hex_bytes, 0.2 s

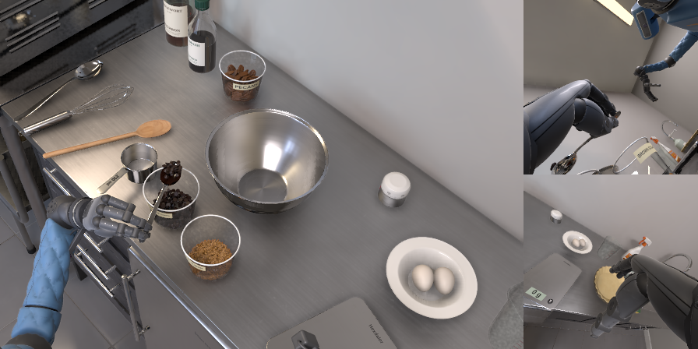R 216 760 236, 0 100 0, 89 0 46, 96, tips 17 -13 122, 29 106 123, 6 107 125, -18 107 121. L -150 934 590, 96 2 -27, 6 96 28, 0, tips 18 -40 122, 24 -54 124, 6 -51 124, -14 -43 56. Camera 1967, 6 78 62, 100 -8 0

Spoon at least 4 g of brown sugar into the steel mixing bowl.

80080080080080080000080080080080080080080080080080080080079B73E8207FA80083EFFF800800800800800800800800800800800800
